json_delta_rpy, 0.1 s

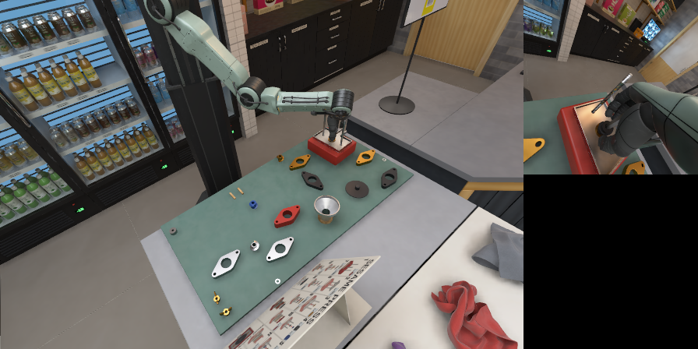R 335 535 957, 0 0 -100, -86 50 0, 41, tips 20 26 149, 31 86 150, 8 86 150, -14 49 79. Base. Camera 1157 55 1685, -68 12 -72, 27 96 -10

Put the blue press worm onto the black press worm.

{"arm": {"position": {"x": 0.0, "y": 0.1, "z": 8.9}, "index": {"index_x": 0.0, "index_y": 1.3, "index_z": 0.0}, "middle": {"middle_x": 0.0, "middle_y": 0.9, "middle_z": 0.0}}}
